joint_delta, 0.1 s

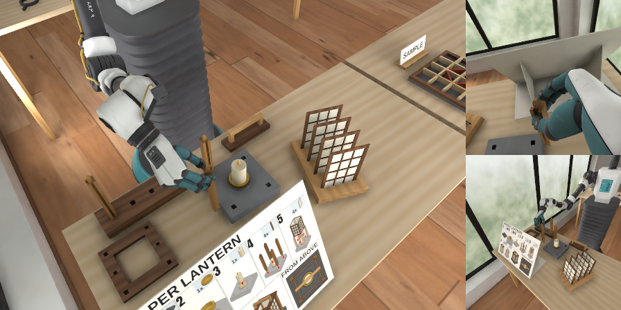R joints 42 18 78 33 -65 41, 690 -296 233, 34 62 -71, 88 -48 0, 14, tips 15 32 124, 23 61 125, 7 61 126, -10 42 56, -22 42 51. Torso joints 368. Base. Camera 1049 -518 833, -47 39 -79, 67 74 -3

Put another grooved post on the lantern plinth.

R560491413585478375486t501516495i500492497m499490496r500499500l501499500 B500500500
